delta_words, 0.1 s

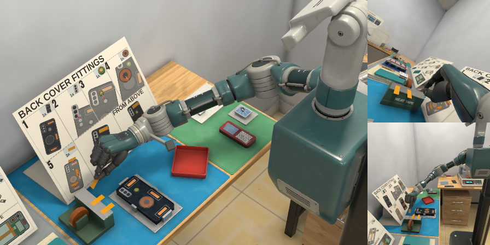R -240 1185 998, -53 69 -49, -60 -72 -36, 0, tips 15 39 124, 17 51 125, 6 44 68, -10 41 61, -21 40 55. Base. Camera 1294, -1 70 71, 100 1 0

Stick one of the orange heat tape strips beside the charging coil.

R right 26 up 1 away 1 tipaway 2 cw 8 tipright 3t500502499i501495498m500500500r500500500l500499500 B500500500
